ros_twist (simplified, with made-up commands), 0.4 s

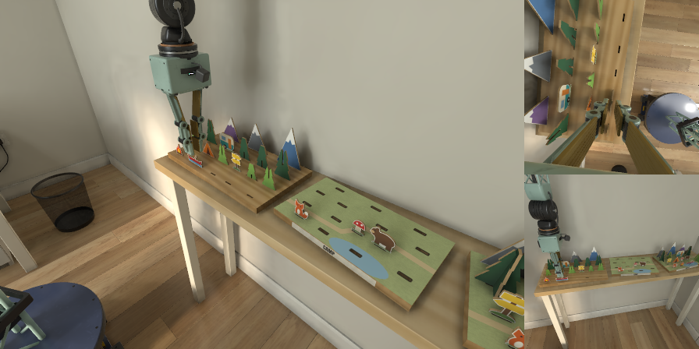R 506 398 842, 0 0 -100, -52 -86 0, 16. Camera 844 -232 1184, -18 82 -54, 98 21 0

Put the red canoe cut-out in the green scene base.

twist: {linear: {x: -0.001, y: 0.001, z: -0.026}, angular: {x: 0.00, y: 0.00, z: 0.00}}
gripper: {position: 0.016}
